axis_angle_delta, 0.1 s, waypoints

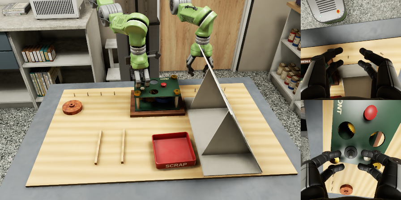R 534 -48 110, 0 0 -100, 99 14 0, 43, tips 18 -28 131, 18 31 131, -18 24 131, -18 -24 130. L 457 234 94, 0 0 -100, 23 97 0, 40, tips 19 28 146, 18 -28 147, -18 -28 146, -18 28 147. Base. Camera 1405 -113 698, -78 10 -61, 14 99 -2

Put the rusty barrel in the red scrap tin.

right position: 0.0 0.0 1.2; rotation: 0.34 0.70 -0.63 0.3; gripper: 3.7; thumb: 0.1 0.1 0.0; index: 0.0 -0.4 0.0; middle: 0.0 0.2 0.0; ring: 0.0 -0.2 0.0
left position: 0.0 0.0 0.0; rotation: -0.21 -0.18 -0.96 0.5; index: 0.0 0.0 0.0; middle: 0.0 0.0 0.0; ring: 0.0 0.0 0.0
base: 0.0 0.0 0.0
